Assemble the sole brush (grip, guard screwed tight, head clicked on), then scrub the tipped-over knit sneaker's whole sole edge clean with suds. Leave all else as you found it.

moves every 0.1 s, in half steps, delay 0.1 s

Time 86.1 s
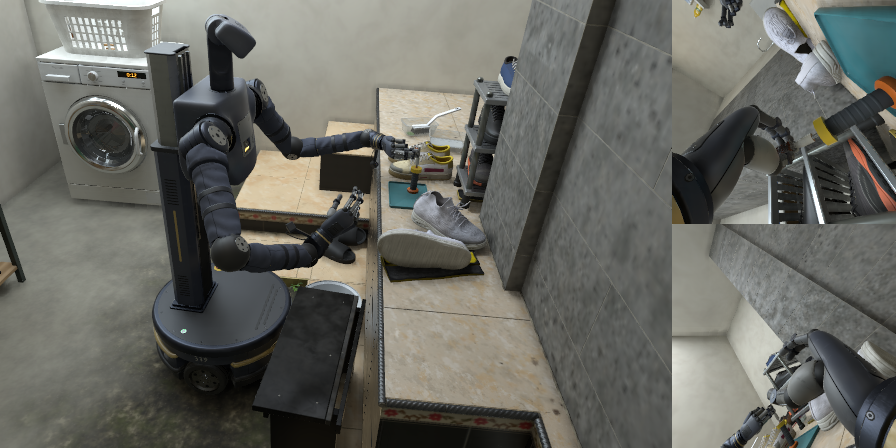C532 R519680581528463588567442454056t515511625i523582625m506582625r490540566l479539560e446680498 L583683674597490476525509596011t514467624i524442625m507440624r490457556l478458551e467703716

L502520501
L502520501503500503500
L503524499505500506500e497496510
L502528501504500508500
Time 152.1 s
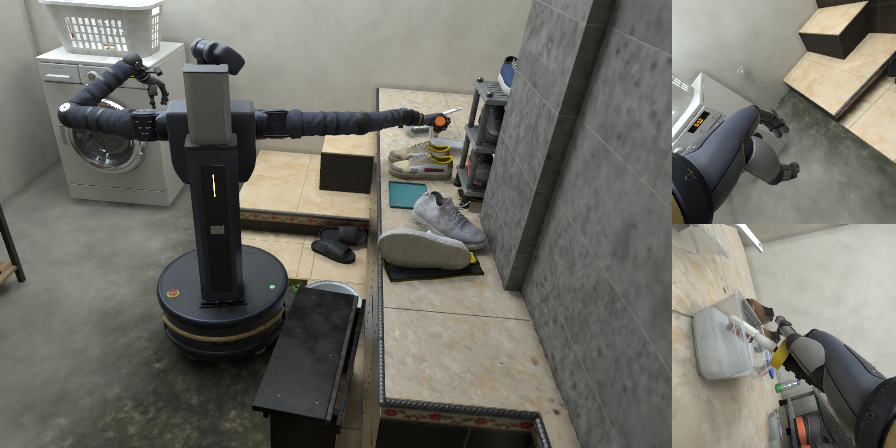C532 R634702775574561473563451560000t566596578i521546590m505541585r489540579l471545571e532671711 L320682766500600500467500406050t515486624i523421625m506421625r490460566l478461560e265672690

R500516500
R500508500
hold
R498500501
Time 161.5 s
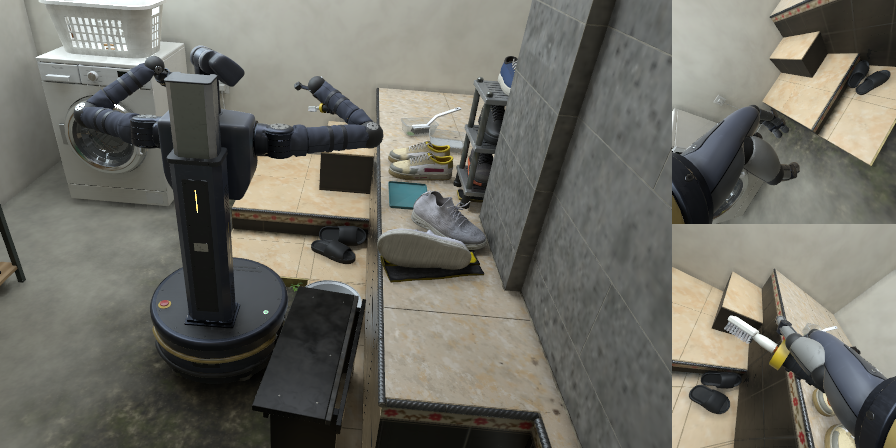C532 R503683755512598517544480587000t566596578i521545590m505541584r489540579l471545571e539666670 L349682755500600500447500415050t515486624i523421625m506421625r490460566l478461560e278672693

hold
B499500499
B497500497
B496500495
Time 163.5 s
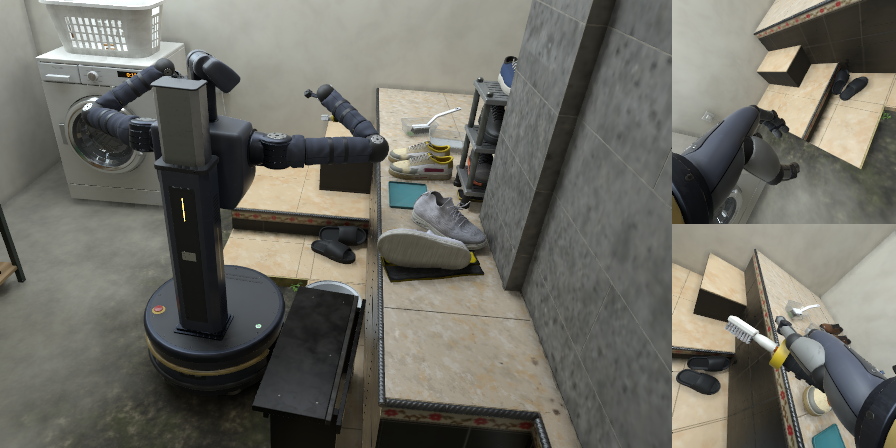C532 R516683729514598515554480581000t566596578i521545590m505541584r489540579l471545571e542666639 L363682746500600500437500422050t515486624i523421625m506421625r490460566l478461560e285672693

B499500499
B498500498
B497500496
B495500494
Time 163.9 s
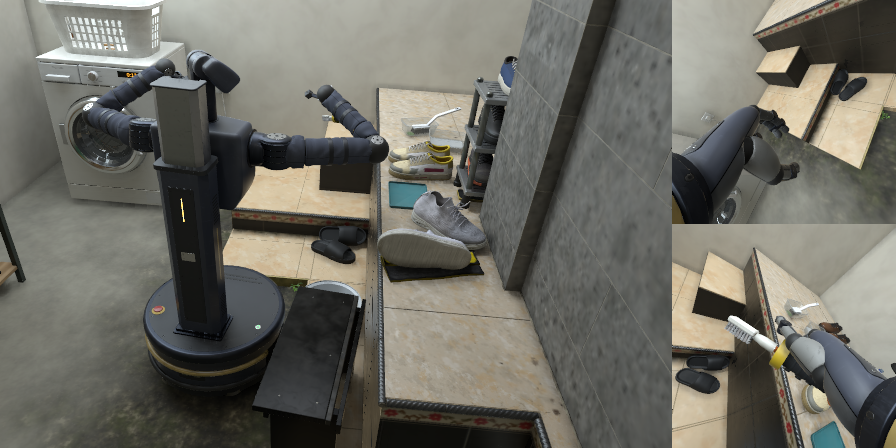C532 R516683728514598515555480581000t566596578i521545590m505541584r489540579l471545571e542666638 L364683746500600500437500423050t515486624i523421625m506421625r490460566l478461560e286672694

B494500492
B492500491
B491500490
B491500489
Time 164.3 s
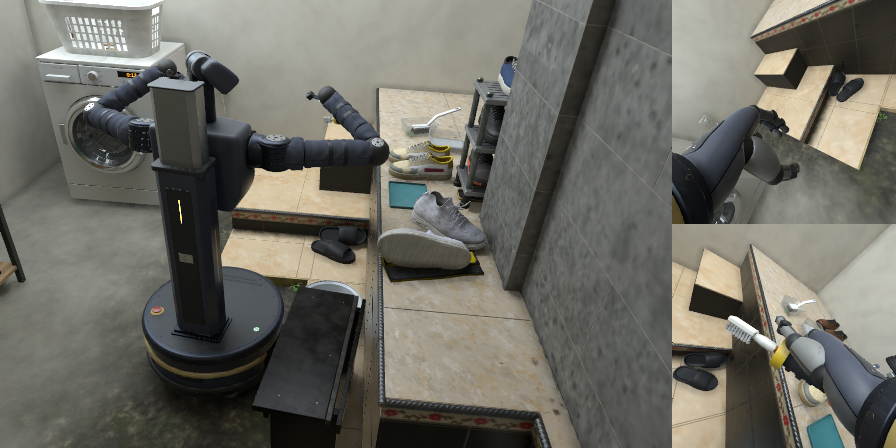C532 R518683722514598515557480580000t566596578i521545590m505541584r489540579l471545571e542666632 L366683744500600500435500424050t515486624i523421625m506421625r490460566l478461560e287672693

B491500487
B490500487
B489500488
B490500488
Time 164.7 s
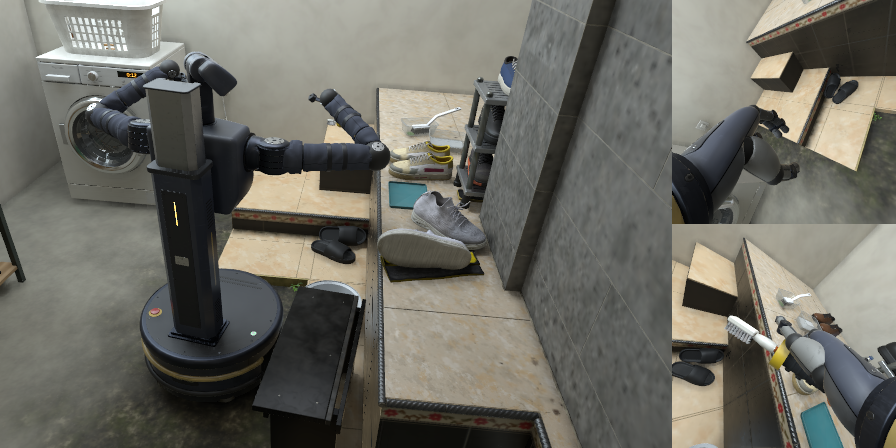C532 R521683714515598514560480578000t566596578i521545590m505541584r489540579l471545571e542666623 L370683741500600500432500426050t515486624i523421625m506421625r490460566l478461560e289672694

B491500488
B491500489
B492500491
B494500492
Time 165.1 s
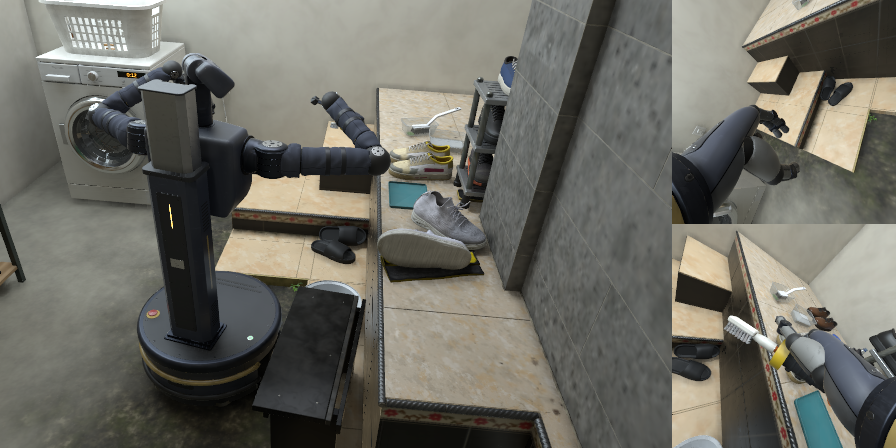C532 R524683706515598514562480576000t566596578i521545590m505541584r489540579l471545571e541666614 L374683738500600500430500429050t515486624i523421625m506421625r490460566l478461560e291672693

B495500494
B496500496
hold
hold
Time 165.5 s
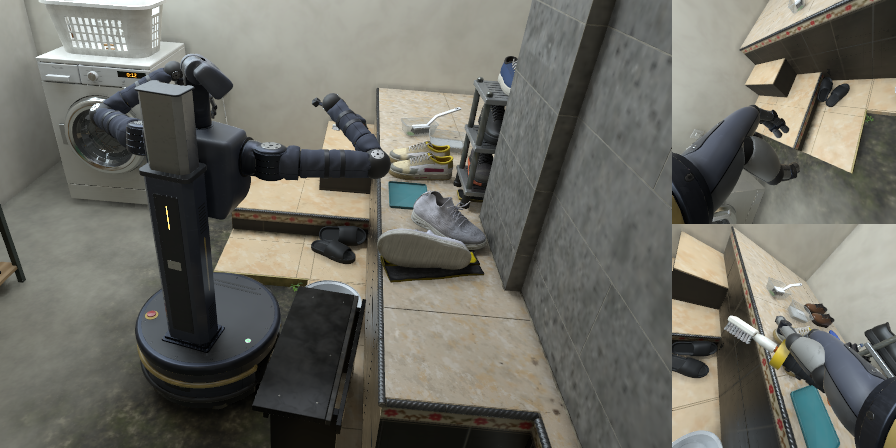C532 R525683701515598513564480574000t566596578i521545590m505541584r489540579l471545571e541666609 L376683736500600500428500430050t515486624i523421625m506421625r490460566l478461560e292672693

B499500499
B497500497
B495500494
B494500492
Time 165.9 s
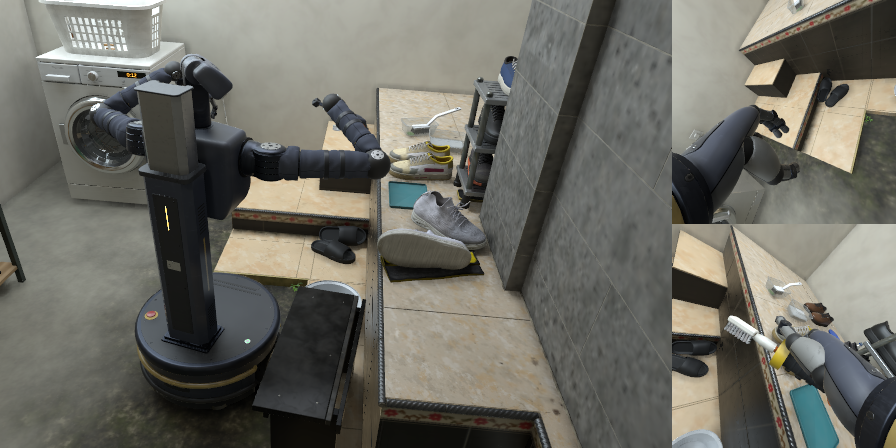C532 R526683700515598513564480574000t566596578i521545590m505541584r489540579l471545571e540666607 L376683736500600500428500431050t515486624i523421625m506421625r490460566l478461560e292672693

B493500491
B492500490
B491500489
B490500488
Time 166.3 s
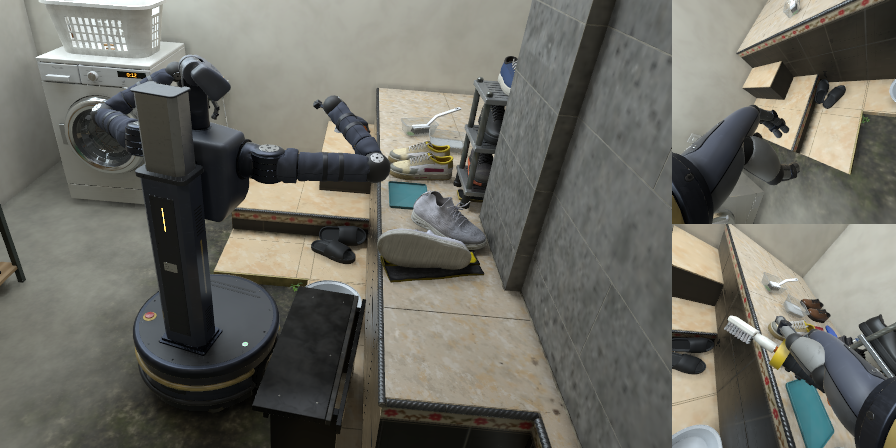C532 R527683694516598513566480572000t566596578i521545590m505541584r489540579l471545571e540666601 L379683734500600500426500432050t515486624i523421625m506421625r490460566l478461560e294672693

B490500488
B490500487
B490500487
B490500488
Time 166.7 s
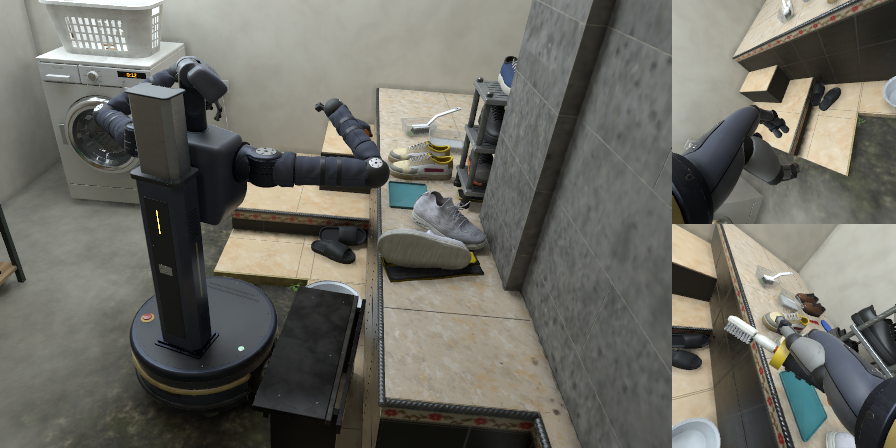C532 R529683685516598512569480570000t566596578i521545590m505541584r489540579l471545571e538666592 L382683730500600500424500435050t515486624i523421625m506421625r490460566l478461560e296672693

B491500490
B492500490
B493500491
B494500493
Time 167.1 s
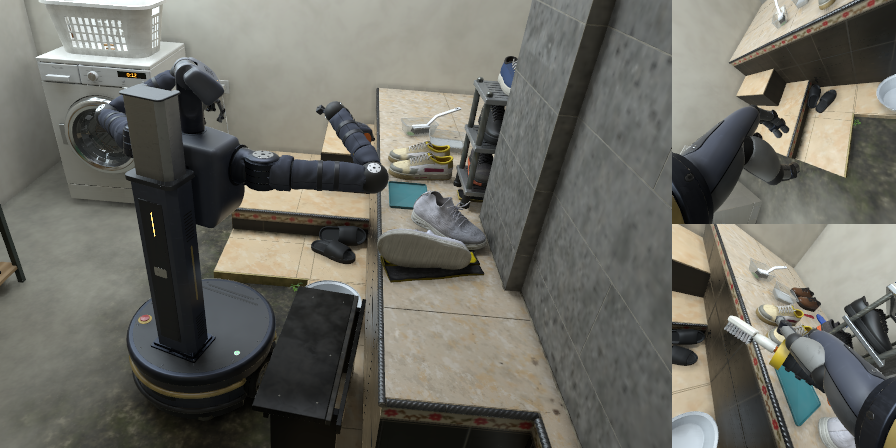C532 R531683676517598512571480568000t566596578i521545590m505541584r489540579l471545571e537666583 L385683727500600500422500438050t515486624i523421625m506421625r490460566l478461560e298672692

B496500495
B497500497
hold
B499500500
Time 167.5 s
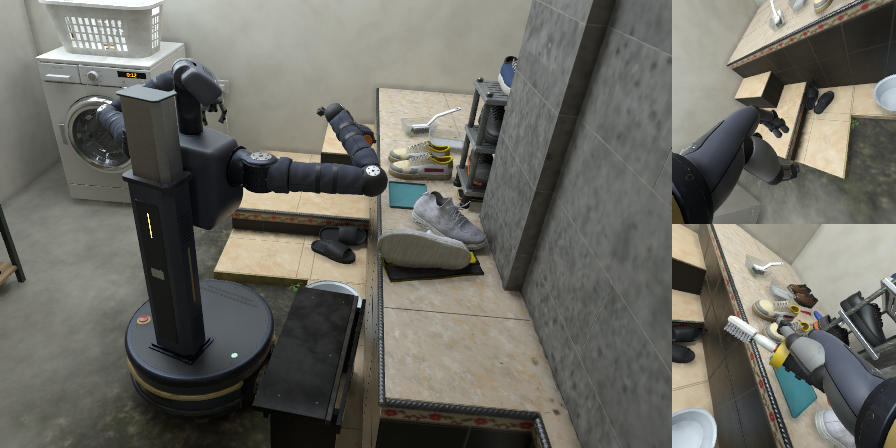C532 R532683672517598512572480566000t566596578i521545590m505541584r489540579l471545571e536666579 L387683725500600500421500439050t515486624i523421625m506421625r490460566l478461560e299672692

B498500498
B497500496
B495500494
B493500492
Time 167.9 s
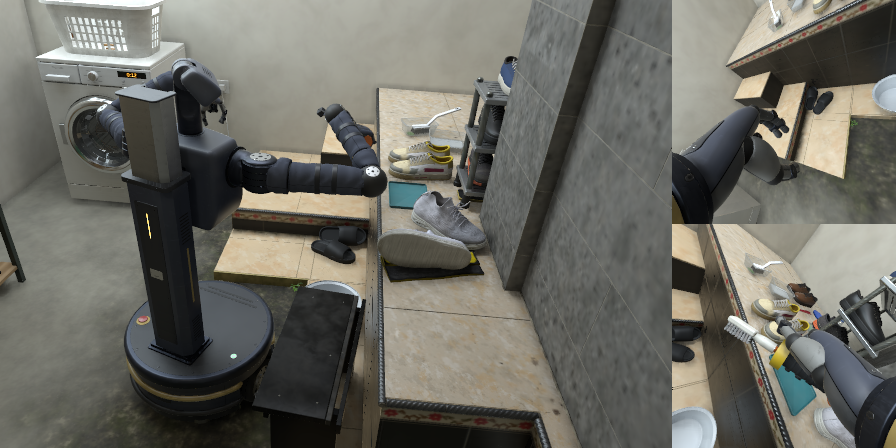C532 R532683670517598511572480566000t566596578i521545590m505541584r489540579l471545571e535666577 L388683724500600500420500440050t515486624i523421625m506421625r490460566l478461560e299672692

B492500490
B492500489
B491500488
B490500487
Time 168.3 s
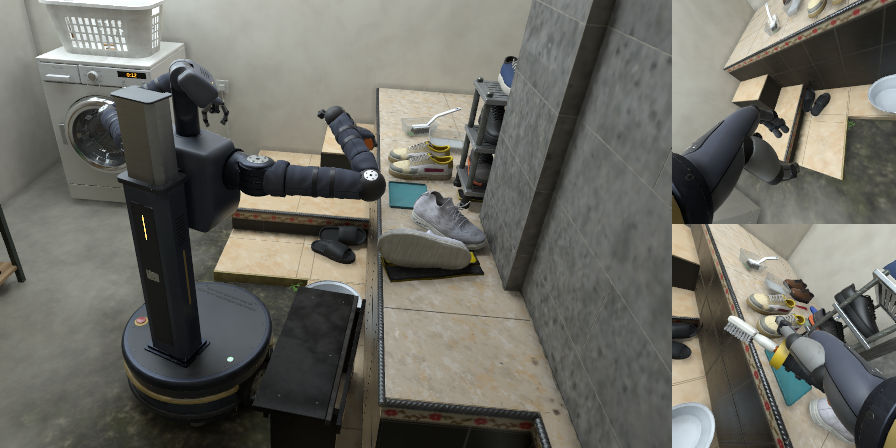C532 R533683664517598511574480564000t566596578i521545590m505541584r489540579l471545571e534666570 L390683721500600500419500442050t515486624i523421625m506421625r490460566l478461560e301672691

B489500487
B490500488
B490500488
B491500489
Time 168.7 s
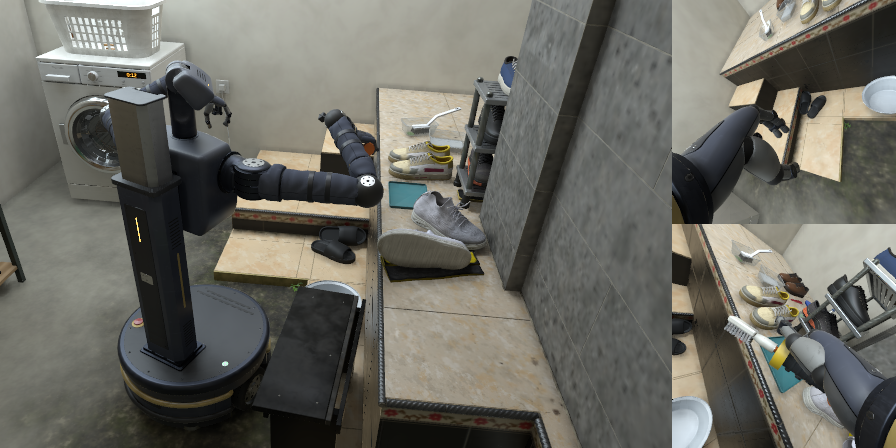C532 R534683654518598510577480561000t566596578i521545590m505541584r489540579l471545571e531666561 L393682717500600500416500445050t515486624i523421625m506421625r490460566l478461560e303672691

B492500490
B493500491
B493500492
B495500494
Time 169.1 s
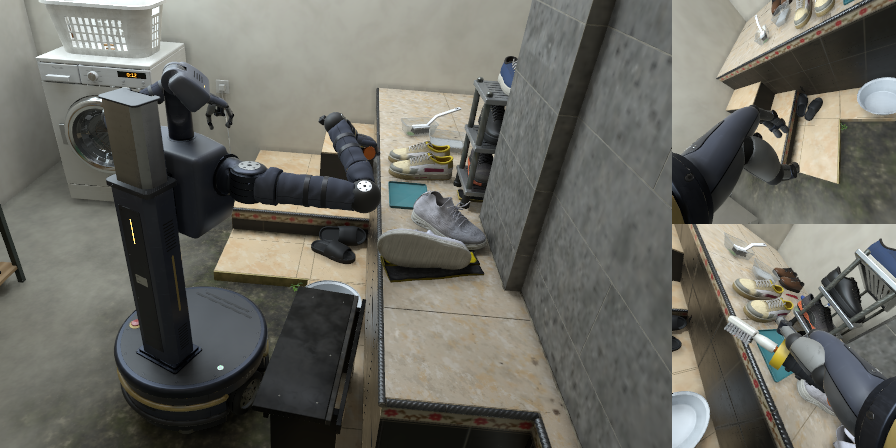C532 R534683647518598510578480559000t566596578i521545590m505541584r489540579l471545571e529666553 L396683714500600500415500448050t515486624i523421625m506421625r490460566l478461560e305672690

B497500496
hold
B498500499
B496500496
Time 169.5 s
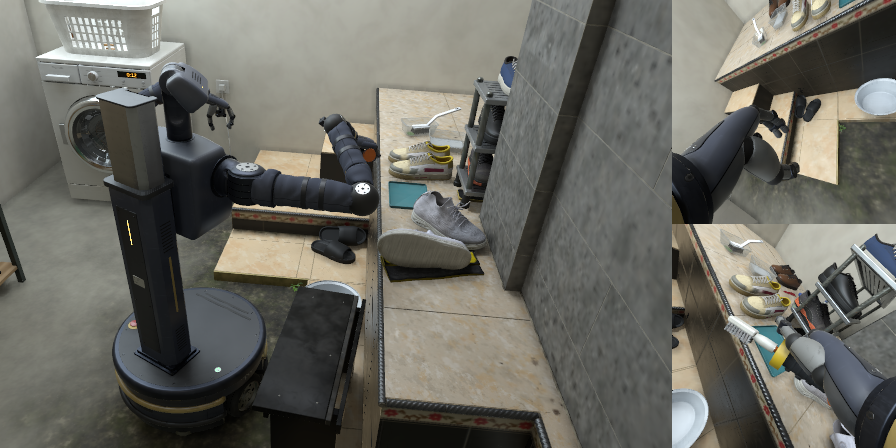C532 R534683643518598510579480558000t566596578i521545590m505541584r489540579l471545571e528666550 L397683713500600500414500449050t515486624i523421625m506421625r490460566l478461560e306672690

B494500493
B493500492
B495500494
hold
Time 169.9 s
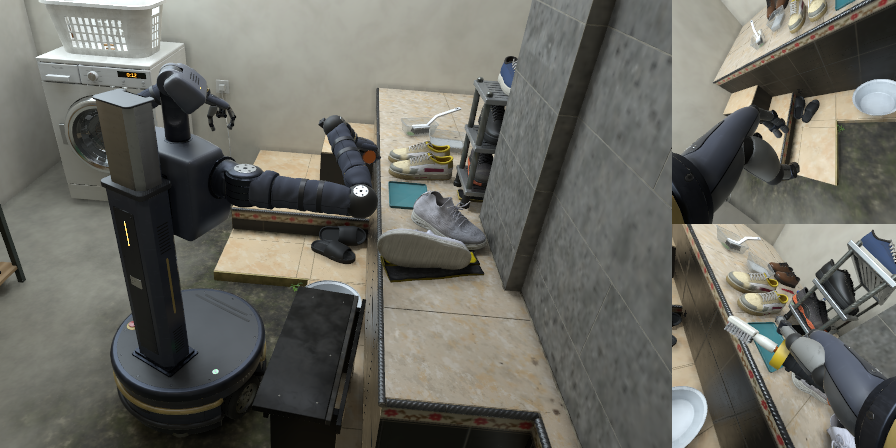C532 R534683639518598509580480556000t566596578i521545590m505541584r489540579l471545571e526666546 L398683710500600500413500450050t515486624i523421625m506421625r490460566l478461560e306672689

B500500498
B501500497
B501500495
B501500493
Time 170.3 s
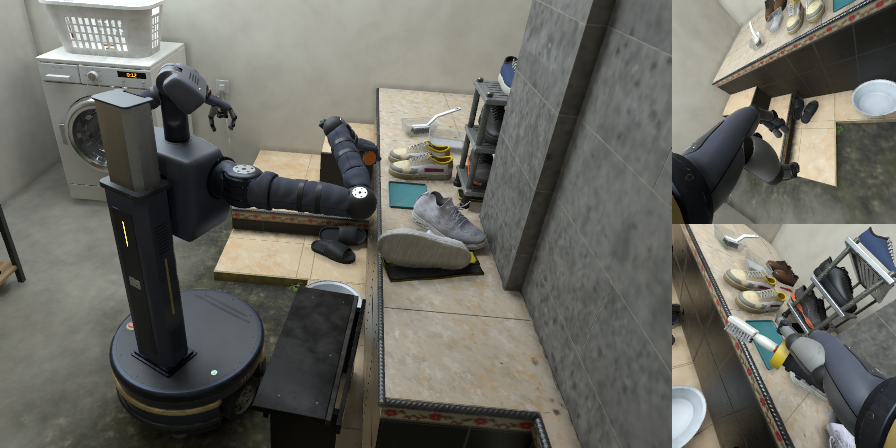C532 R535683637518598509581480555000t566596578i521545590m505541584r489540579l471545571e526666544 L399683710500600500413500451050t515486624i523421625m506421625r490460566l478461560e307672690

B502500491
B502500490
B502500489
B502500487
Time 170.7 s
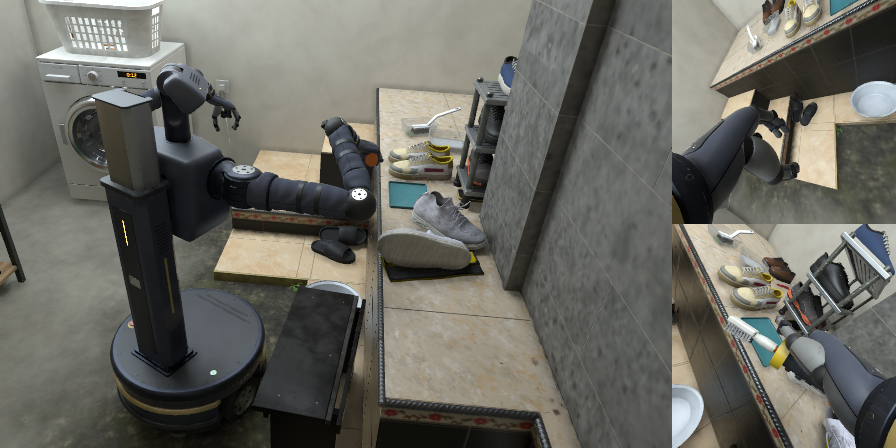C532 R537683634518598509582480553000t566596578i521545590m505541584r489540579l471545571e525666541 L403683710500600500412500453050t515486624i523421625m506421625r490460566l478461560e311672692

B503500485
B503500484
B503500484
B503500484
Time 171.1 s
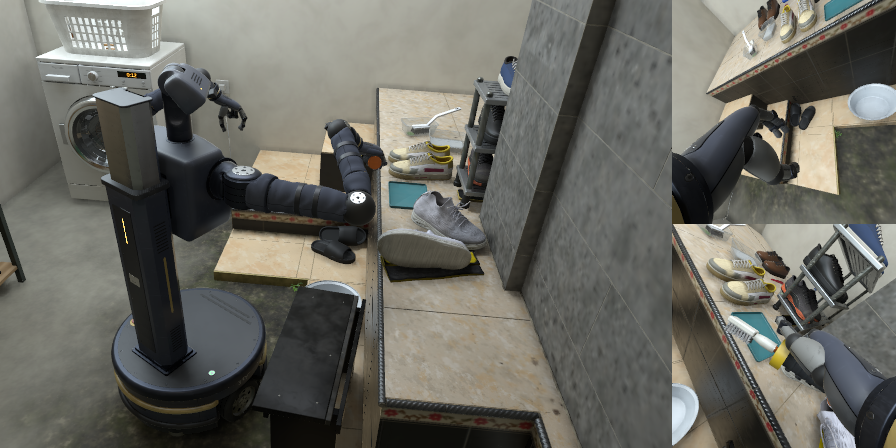C532 R540683628519598508584480550000t566596578i521545590m505541584r489540579l471545571e524666536 L410683710500600500410500457050t515486624i523421625m506421625r490460566l478461560e317672697

B504500483
B504500483
L500500500 B503500483
B503500483
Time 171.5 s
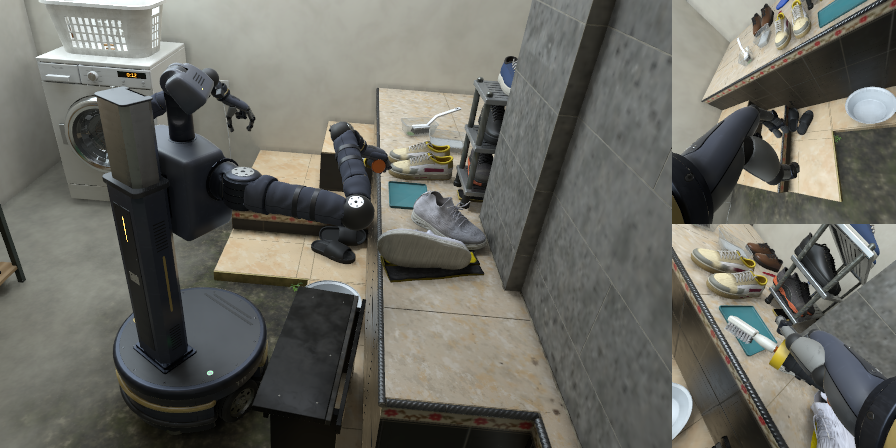C532 R543683622519598507587480545000t566596578i521545590m505541584r489540579l471545571e523666531 L417683710500600500408500462050t515486624i523421625m506421625r490460566l478461560e324672701

B503500483
B503500484
B503500485
B503500486
